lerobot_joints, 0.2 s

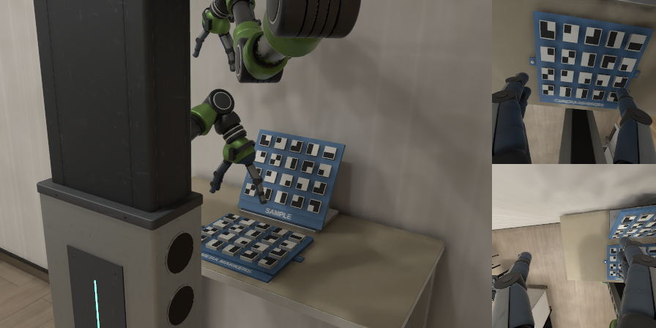R joints -42 63 60 27 -79 135, 619 330 455, 21 17 -96, -1 -98 -17, 126, tips 0 -75 145, 12 74 146, -12 74 146. L joints -10 -7 121 40 -102 114, 400 99 142, 0 0 -100, 2 -100 0, 126, tips 0 76 145, 12 -74 147, -12 -74 147. Torso joints 715. Base. Camera -629 -540 632, 81 49 -32, 52 -85 3
{"right_j1.pos": -42.2, "right_j2.pos": 63.3, "right_j3.pos": 60.3, "right_j4.pos": 27.2, "right_j5.pos": -79.2, "right_j6.pos": 135.3, "right_grip.pos": 100, "right_thumb_x.pos": 0.0, "right_thumb_y.pos": -75.2, "right_thumb_z.pos": 145.2, "right_index_x.pos": 11.5, "right_index_y.pos": 74.1, "right_index_z.pos": 146.5, "right_middle_x.pos": -11.5, "right_middle_y.pos": 73.8, "right_middle_z.pos": 146.4, "left_j1.pos": -9.6, "left_j2.pos": -6.9, "left_j3.pos": 121.3, "left_j4.pos": 39.9, "left_j5.pos": -101.9, "left_j6.pos": 113.6, "left_grip.pos": 100, "left_thumb_x.pos": 0.0, "left_thumb_y.pos": 75.5, "left_thumb_z.pos": 145.4, "left_index_x.pos": 11.5, "left_index_y.pos": -74.2, "left_index_z.pos": 146.5, "left_middle_x.pos": -11.5, "left_middle_y.pos": -73.8, "left_middle_z.pos": 146.7, "t1.pos": 714.7, "forward.pos": 0.0, "left.pos": 0.0, "turn_left.pos": 0.0}

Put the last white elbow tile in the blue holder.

{"done": true}
